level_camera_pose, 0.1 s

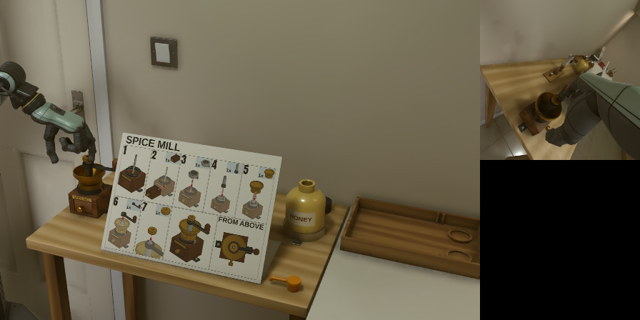R -441 678 1444, 4 100 0, 100 -4 6, 51, tips 19 9 149, 19 107 150, 8 52 90, -13 48 79. Base. Camera 848, 1 43 90, 100 -2 0
R390670611504600500600496506051t500500500i500500500m500500500r500500500 B500500500

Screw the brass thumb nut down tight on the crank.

R386670611503600500600497506049i501493500
